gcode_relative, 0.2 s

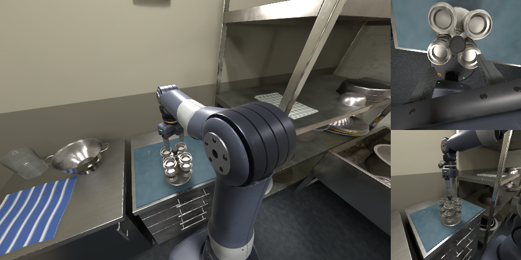R 450 44 267, 0 0 -100, 44 -90 0, 69. Base. Camera 21 121 671, 73 -30 -61, -38 -93 0

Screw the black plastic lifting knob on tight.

G91 G1 X-15.5 Y0.1 Z8.6 A0.0 B-0.1 C-0.2 S70.8
